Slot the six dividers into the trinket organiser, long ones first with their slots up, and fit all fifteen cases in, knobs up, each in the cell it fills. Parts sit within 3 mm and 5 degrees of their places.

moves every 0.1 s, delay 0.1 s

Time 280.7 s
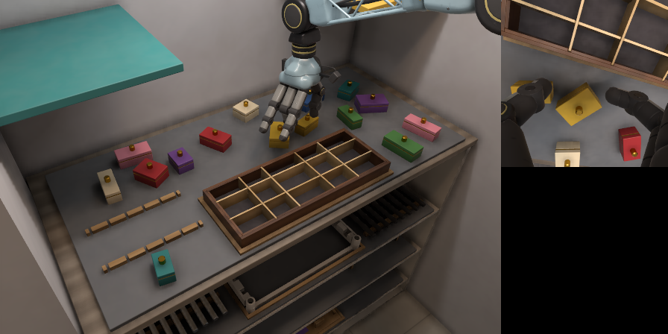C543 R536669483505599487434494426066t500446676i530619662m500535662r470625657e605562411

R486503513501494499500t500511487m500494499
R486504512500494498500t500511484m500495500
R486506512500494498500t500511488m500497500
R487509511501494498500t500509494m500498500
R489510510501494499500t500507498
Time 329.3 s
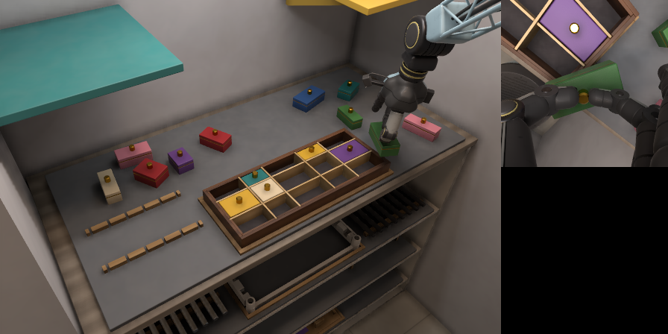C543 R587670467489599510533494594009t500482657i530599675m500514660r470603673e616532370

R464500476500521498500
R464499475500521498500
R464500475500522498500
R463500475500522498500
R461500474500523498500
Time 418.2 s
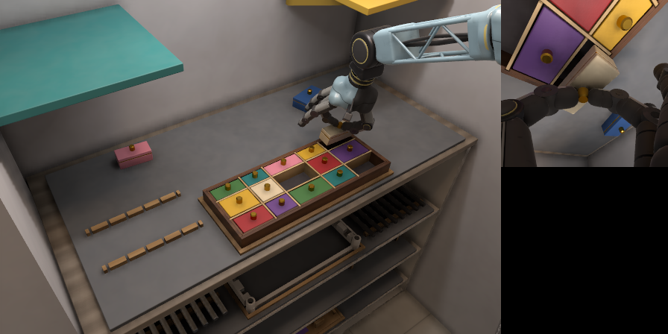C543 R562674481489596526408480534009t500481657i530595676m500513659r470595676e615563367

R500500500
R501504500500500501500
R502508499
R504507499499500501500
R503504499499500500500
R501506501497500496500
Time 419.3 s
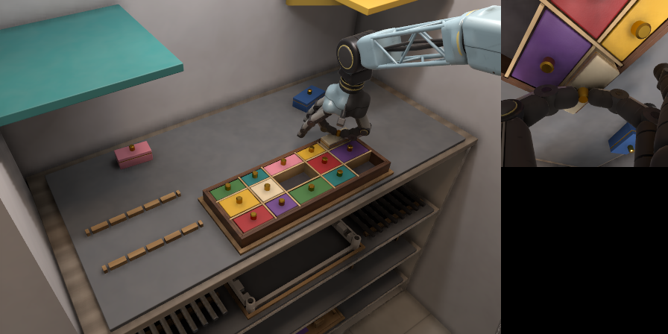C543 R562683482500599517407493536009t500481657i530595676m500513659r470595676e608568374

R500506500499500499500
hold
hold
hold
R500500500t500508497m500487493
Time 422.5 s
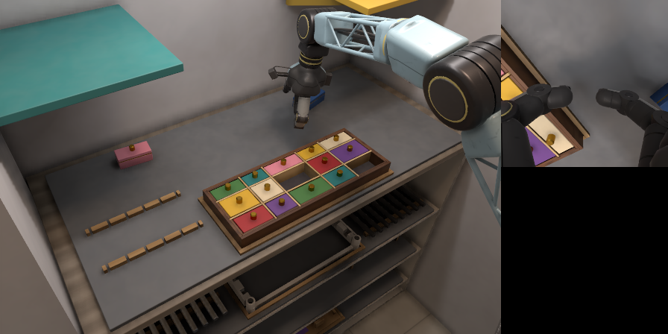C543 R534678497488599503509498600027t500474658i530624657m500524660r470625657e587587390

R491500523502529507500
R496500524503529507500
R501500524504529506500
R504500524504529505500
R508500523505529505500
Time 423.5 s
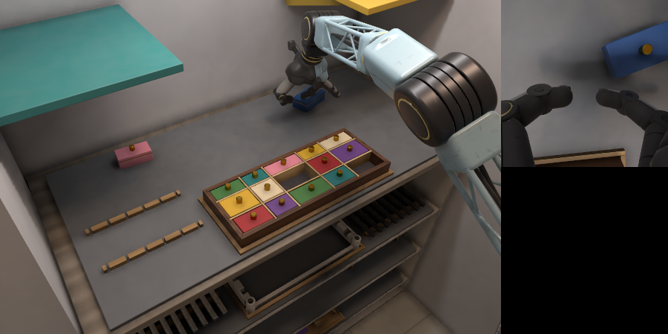C543 R537679522488594532593499537027t500474658i530624657m500524660r470625657e577595390

R512501520507528501500
R513502520507528500500
R513503518506527499500
R508503514505521499500
R506503510504515499500
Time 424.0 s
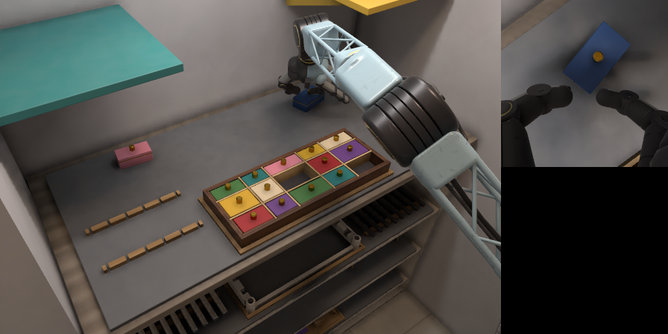C543 R544680532507590544599499486027t500474658i530624657m500524660r470625657e565605389

R504501505
R501501501501502499500
hold
hold
R507509519t500501500m500498500
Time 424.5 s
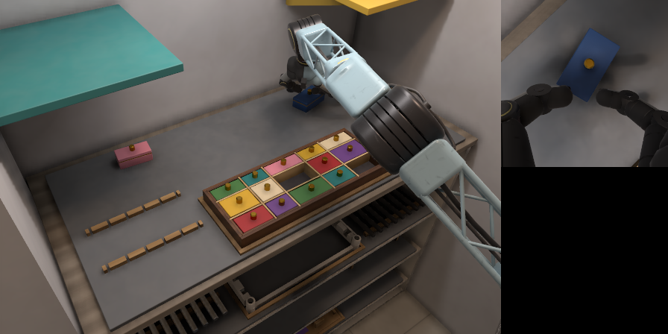C543 R546680534513588545597498476027t500474658i530624657m500524660r470625657e562610390

R514518534t500504500m500496500
R514522530m500496501
R506514513t500504500m500496501
R501505502501499501500t500504500m500495500
Rm500495500
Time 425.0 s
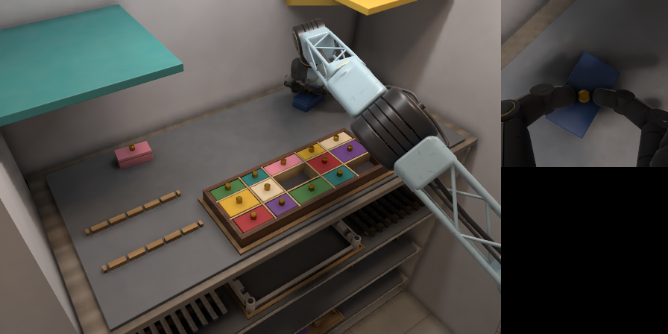C543 R550687545513588545597498477019t500478658i530624657m500520660r470625657e565617400

Rt500503501m500495500
Rt500503500m500495500
Rt500503500m500500499
R500502500t500500499m500496498
Rt500504497i500495504m500490494r500495505
Rt500508495i500493506m500482490r500493506
R500501500t500510495i500503498m500481489r500502498
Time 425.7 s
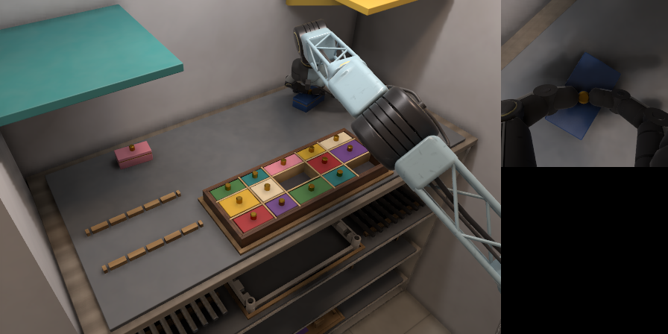C543 R550687545512588546597499477010t500481657i530622659m500514659r470623659e565617400

Ri500504497m500483490
Ri500505495
Ri500502498
Ri500504496
Ri500504496
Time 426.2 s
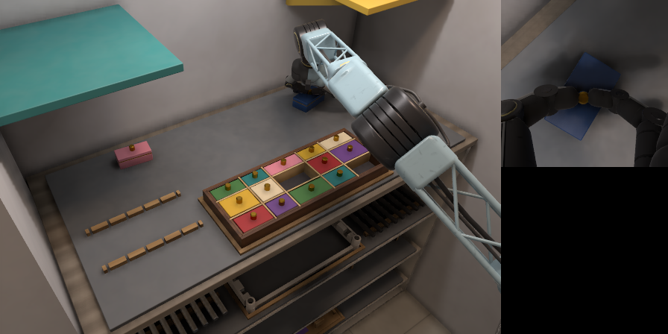C543 R550688545512588546597499477009t500482656i530623658m500513659r470626656e565617400

hold
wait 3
R498491493
R496481485
R495470474
R494467467
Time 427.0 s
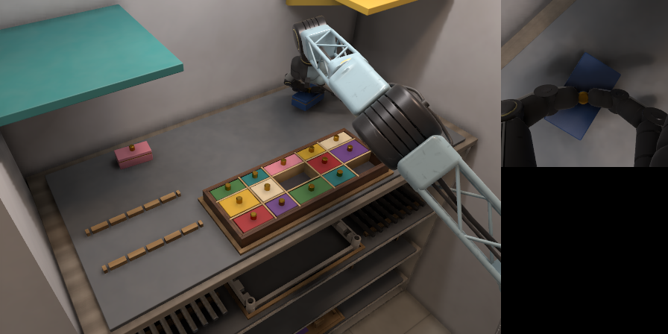C543 R549682540512588546597499477009t500481656i530623658m500513659r470626656e564614397

R492468459
R490473454
R490483451e492477454
R490491449
R491496452499496499500
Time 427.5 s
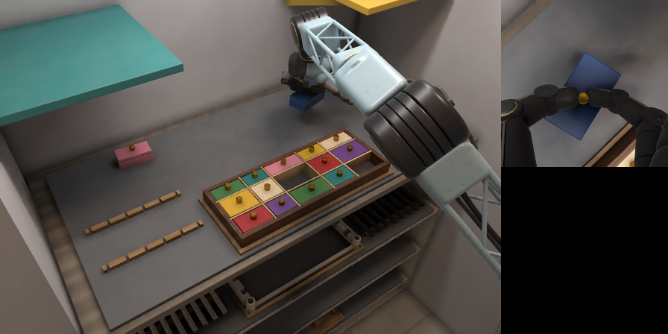C543 R544669517511588546597499477009t500481656i530623658m500513659r470626656e562599375

R493498457499489499500
R496500466499482499500
R496500474499476498500
R497499478500473498500
R498500478500472499500
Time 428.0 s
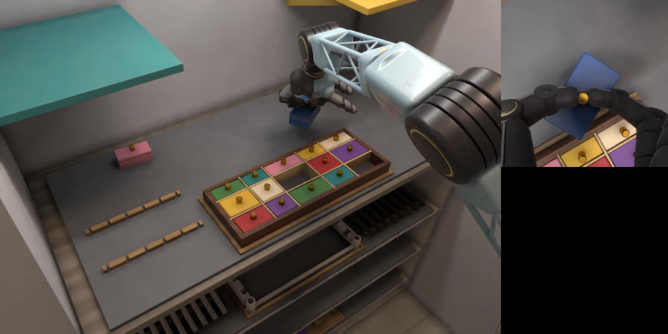C543 R541669498499588547600497508009t500481656i530623658m500513659r470626656e570583357

R499500478499472499500
R498500479499473499500
R497499479499473500500
R497498479500472500500
R498499480500472500500
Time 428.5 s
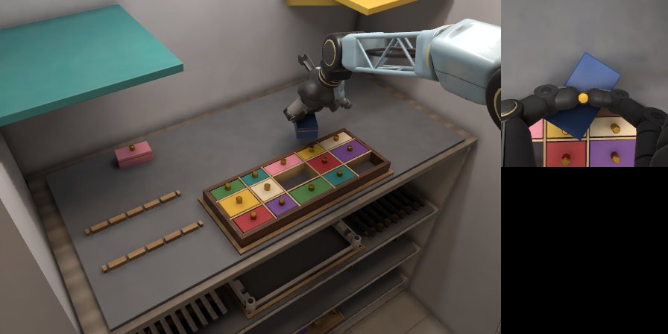C543 R539669486478588542583494556009t500481656i530623658m500513659r470626656e591569356

R497499480500472499500
R498499480500473499500
R498499480500473500500
R497500479500472500500
R497500480500472500500
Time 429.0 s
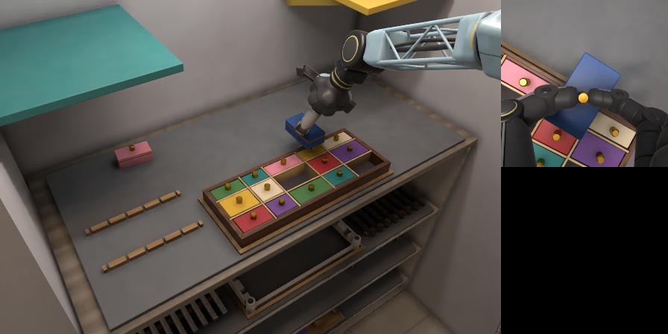C543 R537669475461588527544492589009t500481656i530623658m500513659r470626656e607563359

R496500480500472500500
R496500481500472501500
R496500481501472501500
R496500481501472500500
R496500480500473500500
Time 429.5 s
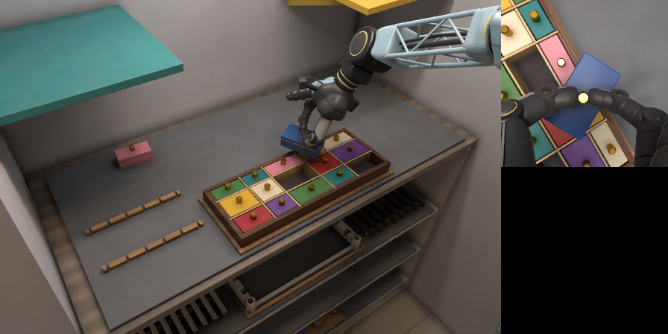C543 R534669464452588506494489599009t500481656i530623658m500513659r470626656e613563363

R496501480500473500500
R496502481500472501500
R495502480500472501500
R495503481500473500500e491507511
R495504481500473500500e489507511
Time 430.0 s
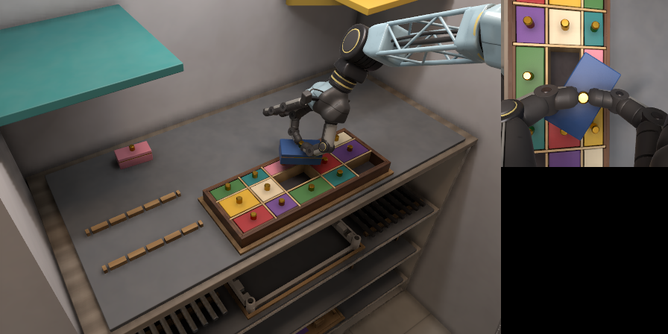C543 R532669452455588484446487583009t500481656i530623658m500513659r470626656e613564368

R494507482500473501500e489508513
R495508484500474501500
R497509488500479501500
R498509493500484500500
R500505498500492500500
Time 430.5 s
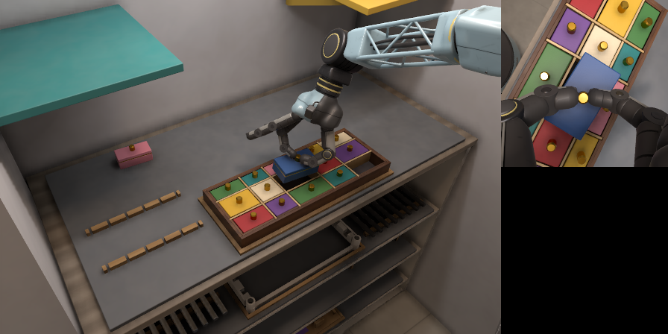C543 R529673444465587466415486551009t500481656i530623658m500513659r470626656e608568374

R500502500
R500499500499500500500
hold
R500500500500500500500
R500500499
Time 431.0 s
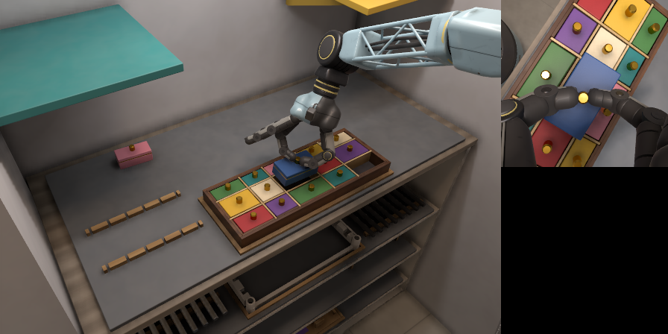C543 R529674444467587464413486547009t500481656i530623658m500513659r470626656e606570376

R501504499501499501500
R502508500
R504506500
R504504499
R501506500499500498500
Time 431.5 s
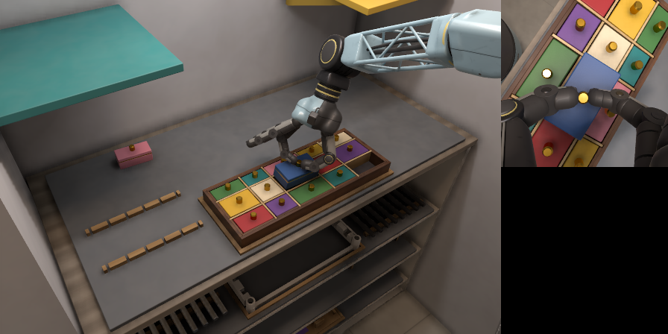C543 R530677443466587465412485546009t500481656i530623658m500513659r470626656e607570377

R498510501497500495500
R496514502496500493500
R496516501496500493500
R497515501498500495500
R499512501499500497500
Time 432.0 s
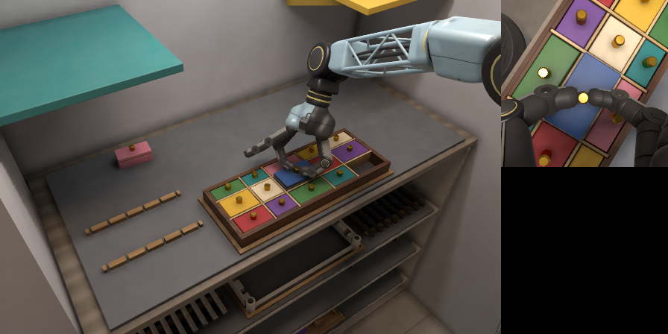C543 R529683444475588460411496546009t500481656i530623658m500513659r470626656e602574381

R500505500
hold
hold
hold
R500501500t500505498i500502498m500491496
Rt500500501i500501500m500499500
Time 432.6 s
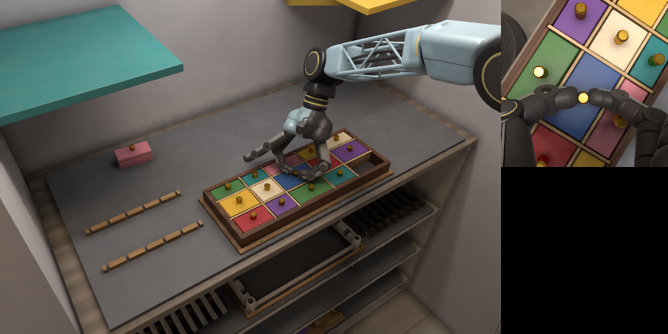C543 R529686444476588459411497546009t500481656i530623658m500513659r470626656e600575382

R500501500t500499500m500501500
hold
Rt500499499i500499501m500500499
Rt500498500i500501500m500500499
Rt500494500m500505499
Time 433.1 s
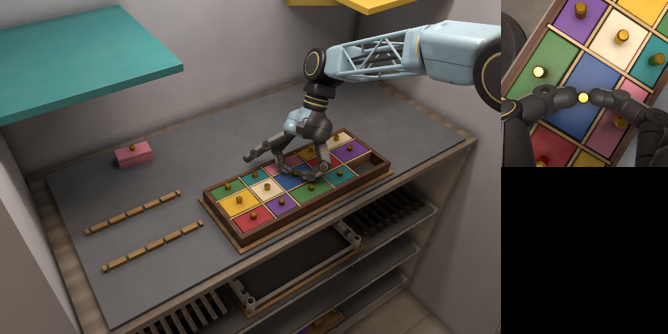C543 R529686444476588459411497546012t500480656i530623658m500515660r470626656e600575382

Rt500491501m500510500r500499501
Rt500490502
Rt500491503i500502498m500505501
R499497500
R498488500499503500500
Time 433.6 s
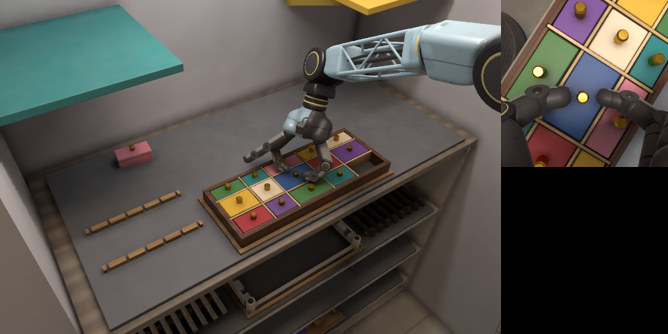C543 R529686444476588459411497546030t500471657i530622659m500524660r470625656e600576382

R490481498499508501500t500498501i500503497
R473481496498515502500t500504500
R458488495497520502500t500505499
R450495495497523502500
R449498496498524503500
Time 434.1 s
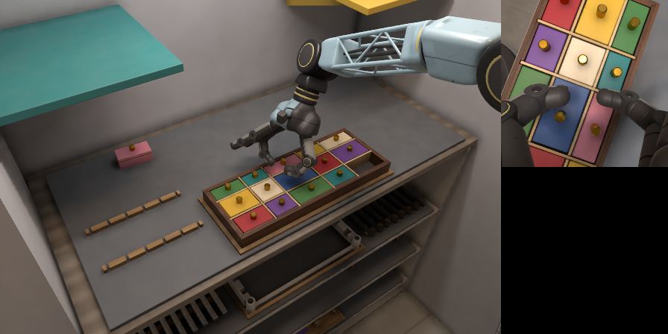C543 R516678443465586463425498566030t500471658i530622659m500524660r470625656e599574379

R448500496498525504500t500502500
R448501498498525504500i500504496
R448500501498525504500
R448500503499524504500e482504488
R448501505500524504500e480506487
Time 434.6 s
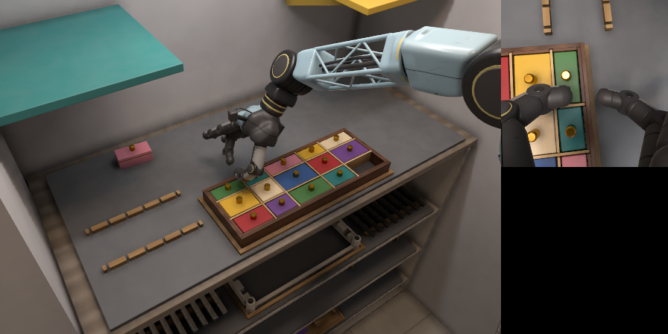C543 R487678442447583479462499593028t500473658i530622659m500524660r470625656e592575375

R448501507500525505500e479507487
R449501512500525505500
R450500515501525505500
R450500518501525505500
R451500520502525505500
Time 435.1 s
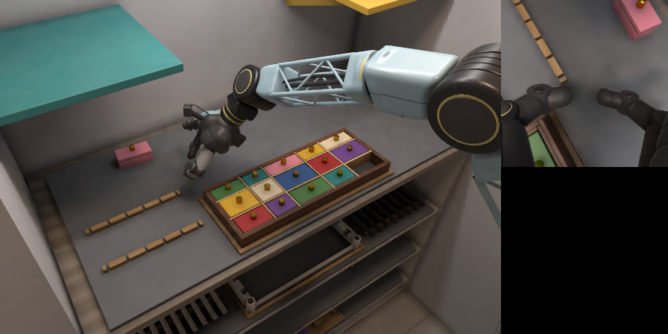C543 R460678449438578504506499600028t500474658i530622659m500524660r470625657e579581369

R452502523502525504500
R454502524503525504500
R457501525503523504500
R460500525503522504500
R464501524503520504500
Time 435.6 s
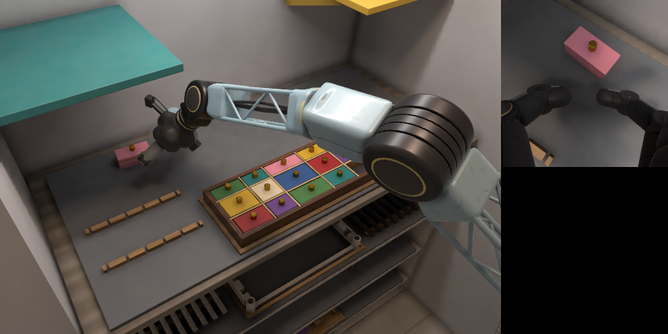C543 R436679462441574532548500588028t500474658i530622659m500524660r470625657e558596361

R466502521504518503500
R470502521504517502500e467548495
R474503518503515502500
R481504514503511502500
R490502506502506502500
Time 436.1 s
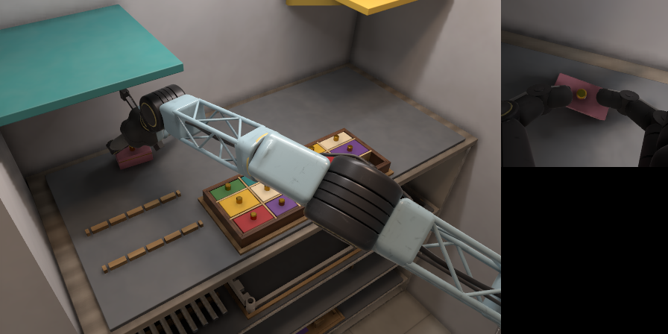C543 R420680473452571551572499569028t500474658i530622659m500524660r470625657e539620358

hold
R501499501
hold
hold
hold
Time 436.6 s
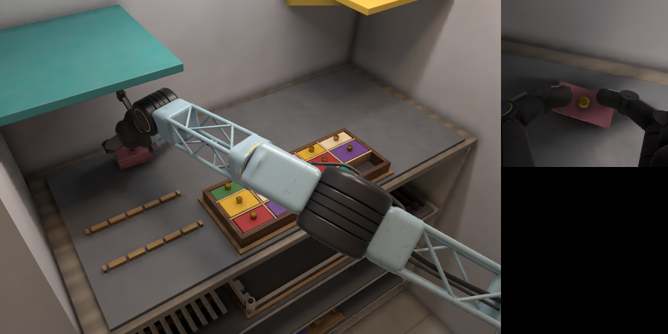C543 R419680474452569554574499567028t500474658i530622659m500524660r470625657e537625358

hold
hold
R502509501t500502500i500503498m500498500
R502517501501500499500t500504500m500495500e501499503
R501518500t500504500e501499503
R501512499t500504499m500495500e500500501
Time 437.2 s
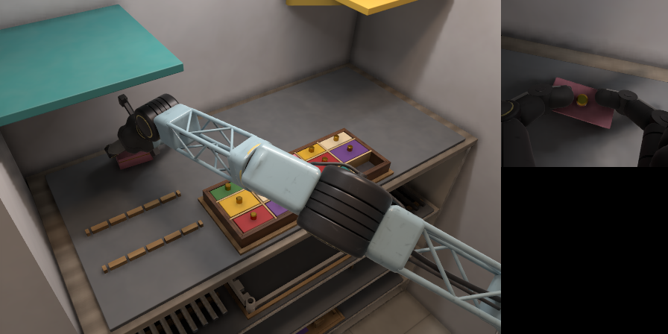C543 R419685474453569554574498567023t500476658i530624658m500522660r470625657e537625359

R501507499t500504500m500495500e499501499
Rm500495500e499501500
Rt500503500m500495500
Rt500503500m500495500
Rt500504500m500501500
Rt500502499i500498502m500494497r500497502
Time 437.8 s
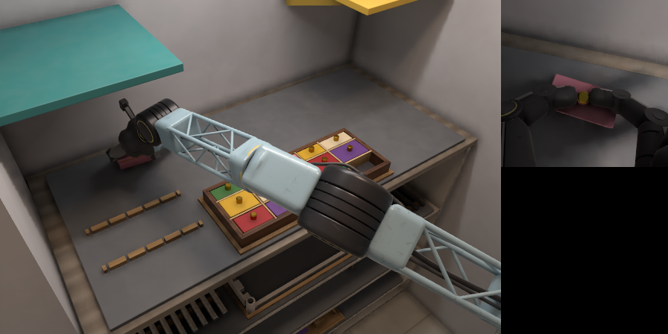C543 R419687474453569554574498567012t500480658i530625657m500515660r470625657e537625359

Rt500506496i500493506m500487492r500493506
Rt500509494m500481489r500493506
Ri500492506r500492506e504496507
Rt500510495i500492506m500482490r500492506
Ri500492506r500492506e506493509
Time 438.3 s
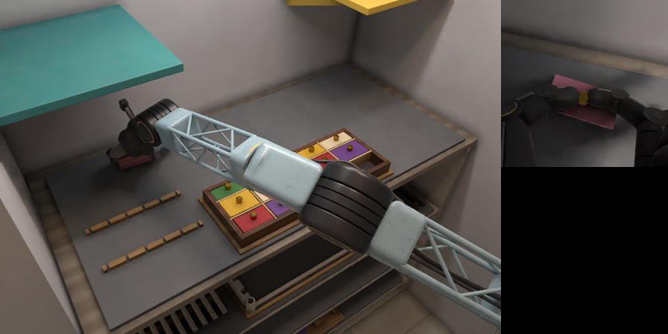C543 R419687474453569554574498567009t500481656i530617664m500513659r470616664e538624360

Ri500492505r500492505
Ri500492505r500492505e506494509
Ri500492505r500492505
R502500499i500492505r500492505
R507494492i500492505r500492504
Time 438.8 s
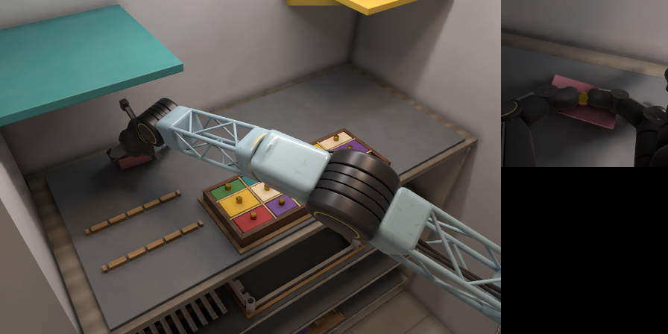C543 R420687474453569554574498567009t500482656i530605671m500513659r470605671e540621364

R515486484499499500500
R526476477r500495502
R534471475499499499500t500509496i500499500m500484491r500496502
R539468480499499498500t500510496m500482490
R543469490
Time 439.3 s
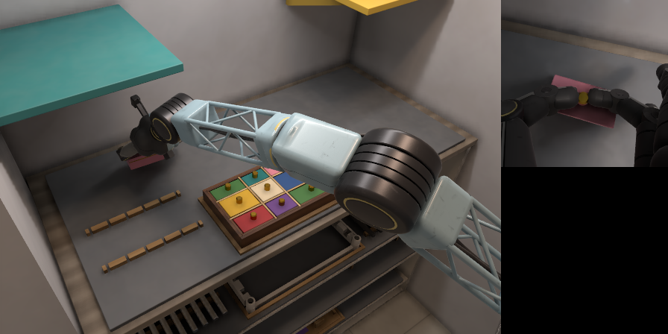C543 R431677464452570553573499568009t500482656i530598676m500513659r470596676e548605354

R549477496499500498500i500498501
R554487498498499497500i500497501e539461498
R556495499e540464501
R557498500498499498500
R556500499t500508496i500499500m500485491
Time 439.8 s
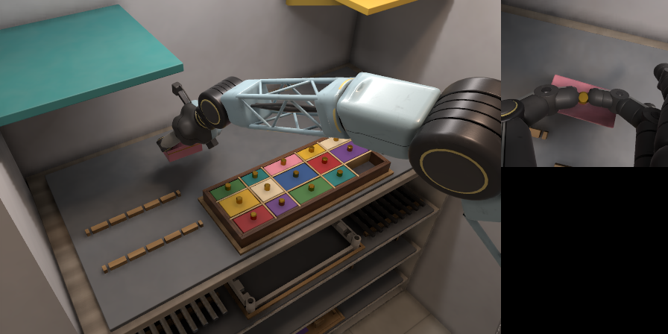C543 R459669462453572551572498569009t500482657i530595676m500513659r470594676e568583350

R557499500499499498500t500509495m500483490
R557499501499499498500t500510495m500482489
R556499501498499498500
R556500501498499498500
R556499502498499498500
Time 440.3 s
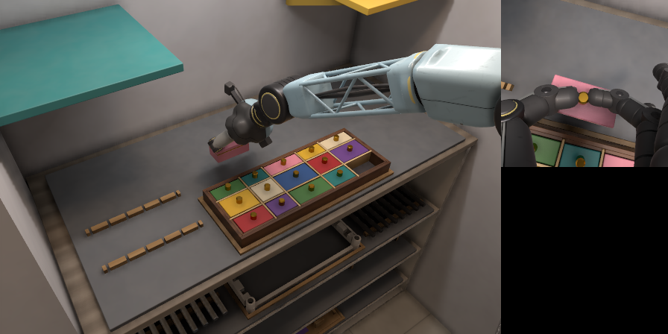C543 R489669461453574549570497571009t500482657i530594676m500513659r470594677e590568350

R556499501
R556499502499499498500
R556500501499499498500t500508496m500485491
R556500501498499498500t500509496m500483490
R556500501498499498500t500510495m500482489
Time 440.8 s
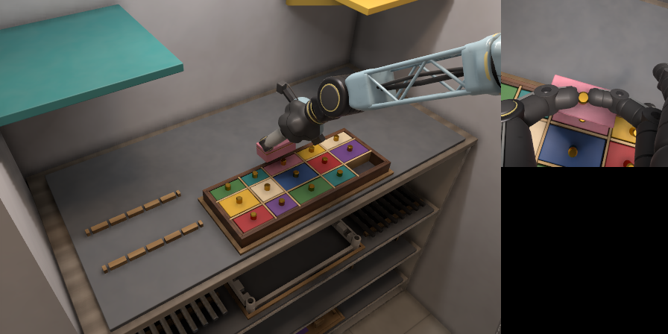C543 R520669461454575547569496572009t500482657i530594676m500513659r470594677e612560350

R556499501
R556499500499499498500
R556499500499499498500
R556500499498499498500
R556501498t500508496m500485491
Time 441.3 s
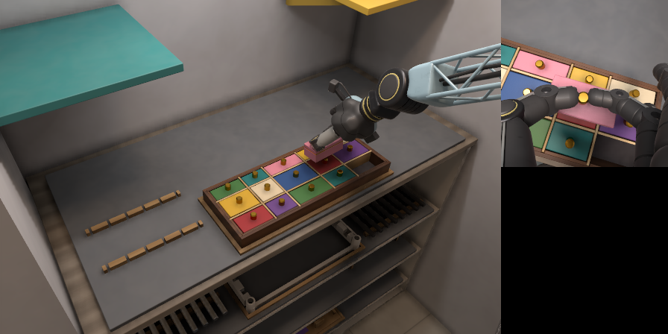C543 R550668461456577545568496573009t500482657i530594676m500513659r470594677e630555346

R555502498499499498500t500509496m500483490
R550505498499499498500t500510495m500482489
R536512498
R521516499499500499500
R509512499
